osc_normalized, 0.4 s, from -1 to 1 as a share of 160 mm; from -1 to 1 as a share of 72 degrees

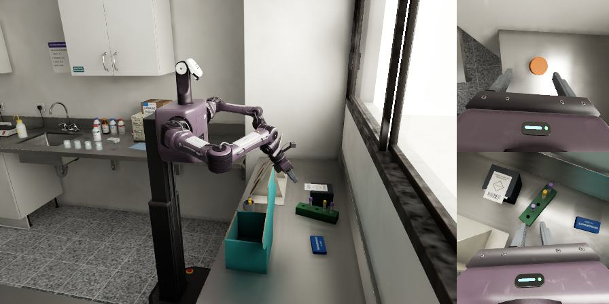R 589 -56 203, 52 21 -83, 43 -90 5, 28. L 389 587 125, 23 40 -89, 97 -14 19, 85. Base. Camera 637 -1452 837, -23 91 -34, 97 24 -3

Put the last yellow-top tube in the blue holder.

[0.510, 0.034, -0.277, 0.029, -0.014, -0.166, 0.49, 0.061, 0.041, -0.076, -0.071, -0.026, 0.209, -0.54, 0.000, 0.000, 0.000]
